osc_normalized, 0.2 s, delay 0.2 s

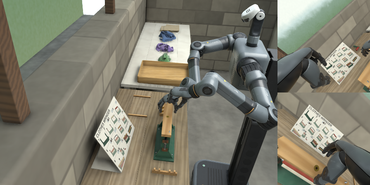R 488 243 274, 0 0 -100, 100 8 0, 74, tips 17 1 124, 28 92 125, 6 92 125, -17 91 121. L 445 499 502, 26 -7 -96, -93 23 -27, 18, tips 17 -22 123, 26 -70 125, 6 -43 74, -13 -40 67. Base. Camera 396 1559 1225, 18 -83 -53, -97 -22 2

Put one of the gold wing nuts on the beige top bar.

[0.024, -0.174, 0.031, 0.000, 0.000, 0.000, -0.53, 0.000, 0.000, 0.000, 0.000, 0.000, 0.000, 0.000, 0.000, 0.000, 0.000, 0.000, 0.000, 0.064, -0.126, -0.094, 0.006, 0.019, 0.041, 0.43, 0.000, 0.006, 0.000, 0.000, -0.006, 0.000, 0.000, 0.000, 0.000, 0.000, 0.000, 0.000, 0.000, 0.000, 0.000]
